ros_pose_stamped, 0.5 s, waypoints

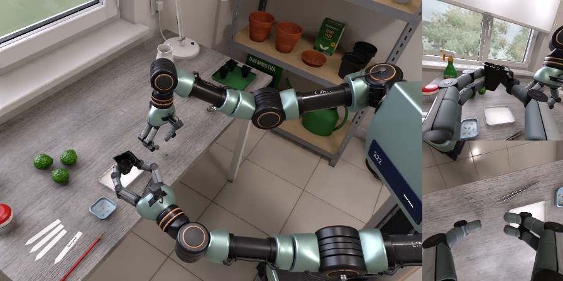R 676 -312 96, 3 11 -99, 82 56 9, 34, tips 0 -26 129, 12 25 131, -12 25 130. L 778 -133 215, 53 -84 12, -85 -52 11, 25, tips 0 22 146, 12 -21 147, -12 -20 146. Camera 769 394 860, -23 -66 -71, -97 22 12
right_pose: {position: {x: 0.6756, y: -0.3123, z: 0.0957}, orientation: {x: -0.463, y: -0.884, z: -0.057, w: 0.011}}
right_gripper: {position: 0.0339}
right_thumb: {thumb_x: 0.0000, thumb_y: -0.0259, thumb_z: 0.1293}
right_index: {index_x: 0.0115, index_y: 0.0250, index_z: 0.1307}
right_middle: {middle_x: -0.0115, middle_y: 0.0252, middle_z: 0.1303}
left_pose: {position: {x: 0.7781, y: -0.1327, z: 0.2148}, orientation: {x: 0.597, y: -0.290, z: 0.634, w: 0.397}}
left_gripper: {position: 0.0251}
left_thumb: {thumb_x: 0.0000, thumb_y: 0.0219, thumb_z: 0.1459}
left_index: {index_x: 0.0115, index_y: -0.0206, index_z: 0.1466}
left_middle: {middle_x: -0.0115, middle_y: -0.0198, middle_z: 0.1464}

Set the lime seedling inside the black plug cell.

right_pose: {position: {x: 0.6539, y: -0.3479, z: 0.0175}, orientation: {x: -0.302, y: -0.953, z: 0.000, w: 0.002}}
right_gripper: {position: 0.0341}
right_thumb: {thumb_x: 0.0000, thumb_y: -0.0261, thumb_z: 0.1292}
right_index: {index_x: 0.0115, index_y: 0.0254, index_z: 0.1307}
right_middle: {middle_x: -0.0115, middle_y: 0.0253, middle_z: 0.1304}
left_pose: {position: {x: 0.7782, y: -0.1325, z: 0.2147}, orientation: {x: 0.597, y: -0.290, z: 0.634, w: 0.398}}
left_gripper: {position: 0.0104}
left_thumb: {thumb_x: 0.0000, thumb_y: 0.0182, thumb_z: 0.1446}
left_index: {index_x: 0.0115, index_y: -0.0189, index_z: 0.1460}
left_middle: {middle_x: -0.0115, middle_y: -0.0178, middle_z: 0.1459}
